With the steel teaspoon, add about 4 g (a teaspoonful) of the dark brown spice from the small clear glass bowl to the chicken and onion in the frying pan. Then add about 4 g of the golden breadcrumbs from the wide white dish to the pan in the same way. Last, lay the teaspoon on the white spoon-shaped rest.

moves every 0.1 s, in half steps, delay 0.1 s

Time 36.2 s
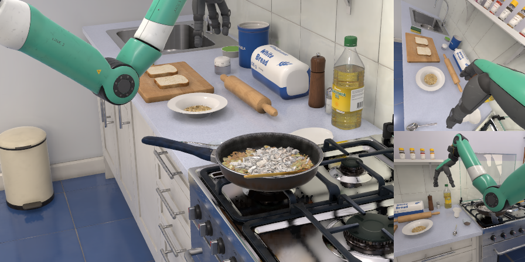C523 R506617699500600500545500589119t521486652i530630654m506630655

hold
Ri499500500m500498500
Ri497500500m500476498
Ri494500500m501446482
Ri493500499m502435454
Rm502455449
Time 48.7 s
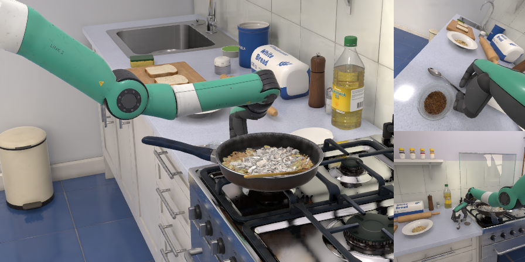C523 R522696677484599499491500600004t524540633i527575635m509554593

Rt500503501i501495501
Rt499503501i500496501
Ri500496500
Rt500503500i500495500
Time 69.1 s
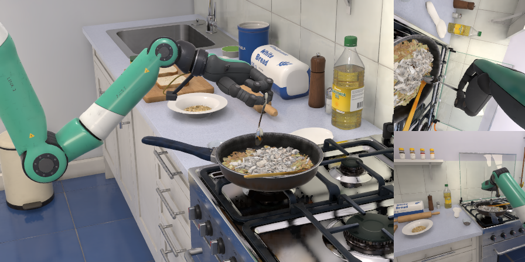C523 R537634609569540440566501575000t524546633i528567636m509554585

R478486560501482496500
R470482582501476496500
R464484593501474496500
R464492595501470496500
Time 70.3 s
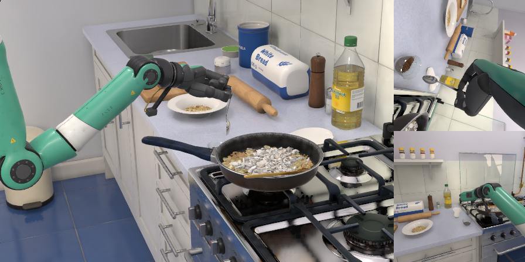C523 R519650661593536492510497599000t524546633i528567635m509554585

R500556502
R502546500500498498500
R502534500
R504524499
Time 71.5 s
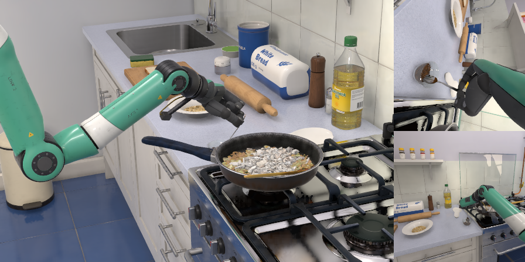C523 R528668661575565489515500599000t524546633i528567635m509554585

R522518498499508537500
R518518498495512534500
R512510498487518527500
R507500496481522518500
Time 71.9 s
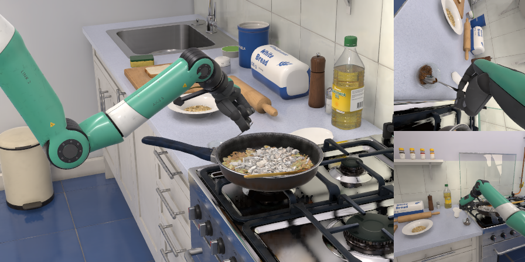C523 R531673660553583482521507597000t524545633i528567635m509554585

R503496495482520512500
R504496497485516507500
R502496498493508504500
hold
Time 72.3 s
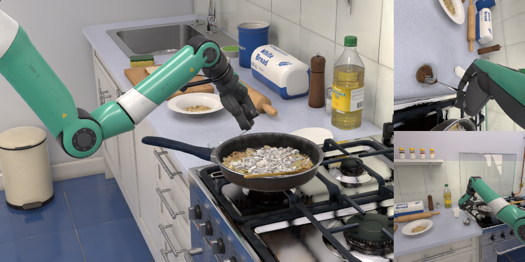C523 R532673658543583465533521592000t524545633i528567635m509554585

hold
hold
hold
hold
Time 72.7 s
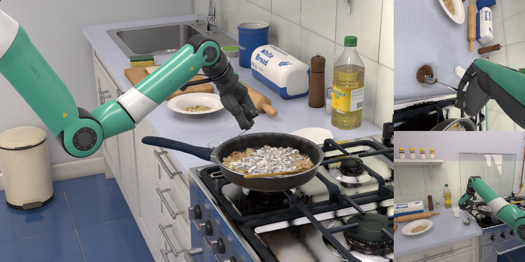C523 R532672658543584465533521592000t524545633i528567635m509554585

hold
R502504500495506503500
R504510497487512507500
R505514493482516510500
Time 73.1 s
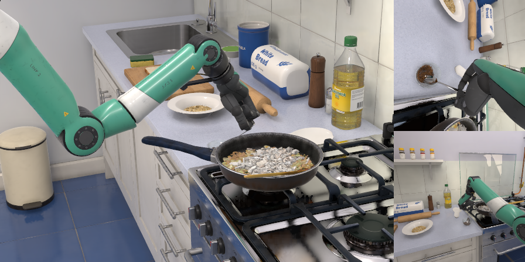C523 R532674657539583460537526589000t524545633i528567635m509554585

R504516491476520513500
R503512495471522508500
R502508500470520502500
R500506502469518500500
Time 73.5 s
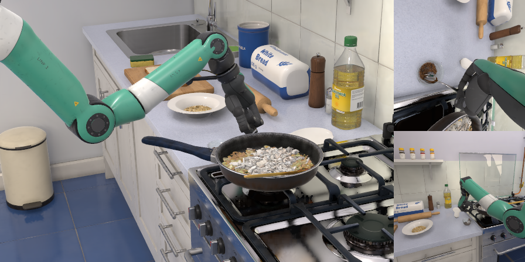C523 R532676655527576441546544577000t524545634i528567635m509554585

R501506504469516500500
R501508506474512501500t500504498
R502510508483508506500
R502510512492504510500t501504498
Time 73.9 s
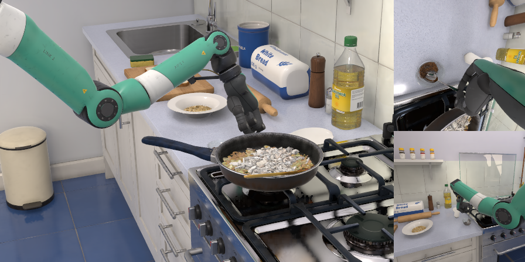C523 R532678655518562424553559560000t524545634i528566635m509554585

R503510514498502513500i500497499m500500499
R501506514502500510500m500500498
R501502514m500501497
R499500515
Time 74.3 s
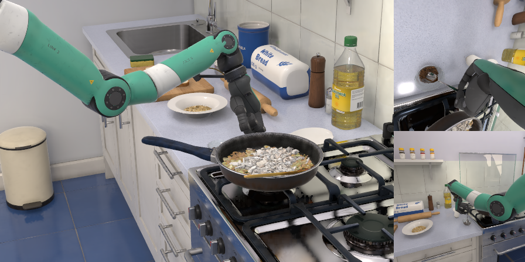C523 R532679658512561422550564558000t524545634i528566635m509554584

R501498514502498500500
R502496510504498497500
R502494508505498497500
R500494508507494496500
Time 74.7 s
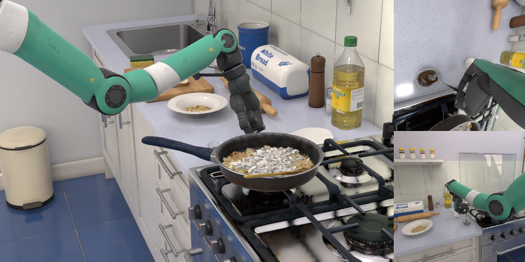C523 R532679661514563423550563560000t524545634i528566635m509555582

R499494506511492496500
R495492505515490493500
R493488504517486492500
R492488502521484494500
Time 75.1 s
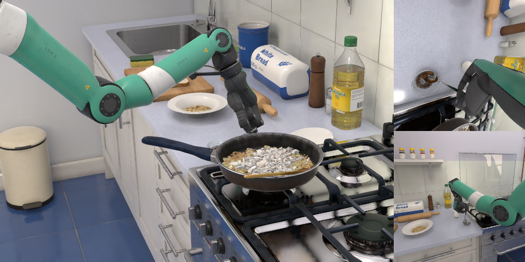C523 R532677663522569431548554569000t524545634i528566635m509555582

R494488501523484493500m500500499
R496490501522482496500
R498492500520482500500m500499500
R502496500524484505500i500498499m500500501
